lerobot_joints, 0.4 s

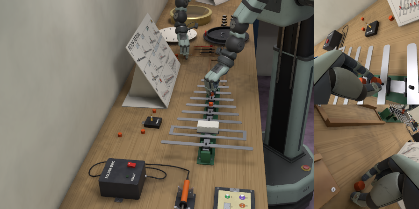R joints 73 99 67 116 28 -15 -138, 288 -359 814, 0 0 -100, 50 87 1, 15, tips 13 20 105, 13 59 106, 5 36 63, -8 34 55. L joints 121 0 22 107 24 22 7, 531 108 888, 0 0 -100, -100 0 0, 4, tips 15 -27 105, 14 -49 106, 6 -38 53, -8 -36 46. Torso joints 766. Base. Camera 1447 1110 1638, -47 -72 -51, -82 57 -5
{"right_j1.pos": 73.0, "right_j2.pos": 98.8, "right_j3.pos": 67.2, "right_j4.pos": 115.5, "right_j5.pos": 27.5, "right_j6.pos": -14.6, "right_j7.pos": -138.2, "right_grip.pos": 19, "right_thumb_x.pos": 12.8, "right_thumb_y.pos": 19.6, "right_thumb_z.pos": 104.8, "right_index_x.pos": 12.7, "right_index_y.pos": 59.0, "right_index_z.pos": 105.7, "right_middle_x.pos": 5.3, "right_middle_y.pos": 36.4, "right_middle_z.pos": 62.7, "right_ring_x.pos": -8.1, "right_ring_y.pos": 34.0, "right_ring_z.pos": 55.1, "left_j1.pos": 121.2, "left_j2.pos": 0.3, "left_j3.pos": 22.2, "left_j4.pos": 107.0, "left_j5.pos": 23.6, "left_j6.pos": 21.8, "left_j7.pos": 6.7, "left_grip.pos": 5, "left_thumb_x.pos": 14.8, "left_thumb_y.pos": -27.2, "left_thumb_z.pos": 104.7, "left_index_x.pos": 13.5, "left_index_y.pos": -49.4, "left_index_z.pos": 105.8, "left_middle_x.pos": 5.8, "left_middle_y.pos": -38.0, "left_middle_z.pos": 52.7, "left_ring_x.pos": -8.4, "left_ring_y.pos": -36.1, "left_ring_z.pos": 46.3, "t1.pos": 765.6, "forward.pos": 0.0, "left.pos": 0.0, "turn_left.pos": 0.0}

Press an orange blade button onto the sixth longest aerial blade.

{"right_j1.pos": 73.0, "right_j2.pos": 98.8, "right_j3.pos": 67.3, "right_j4.pos": 115.6, "right_j5.pos": 27.6, "right_j6.pos": -14.6, "right_j7.pos": -138.2, "right_grip.pos": 5, "right_thumb_x.pos": 12.9, "right_thumb_y.pos": 27.1, "right_thumb_z.pos": 104.8, "right_index_x.pos": 13.8, "right_index_y.pos": 49.6, "right_index_z.pos": 105.8, "right_middle_x.pos": 5.0, "right_middle_y.pos": 36.5, "right_middle_z.pos": 63.2, "right_ring_x.pos": -8.1, "right_ring_y.pos": 34.0, "right_ring_z.pos": 54.4, "left_j1.pos": 121.2, "left_j2.pos": 0.3, "left_j3.pos": 22.2, "left_j4.pos": 107.0, "left_j5.pos": 23.6, "left_j6.pos": 21.8, "left_j7.pos": 6.7, "left_grip.pos": 0, "left_thumb_x.pos": 14.0, "left_thumb_y.pos": -37.1, "left_thumb_z.pos": 101.7, "left_index_x.pos": 15.1, "left_index_y.pos": -39.7, "left_index_z.pos": 102.8, "left_middle_x.pos": 5.8, "left_middle_y.pos": -38.0, "left_middle_z.pos": 52.6, "left_ring_x.pos": -8.4, "left_ring_y.pos": -36.2, "left_ring_z.pos": 46.3, "t1.pos": 765.6, "forward.pos": 0.1, "left.pos": 0.0, "turn_left.pos": 0.0}
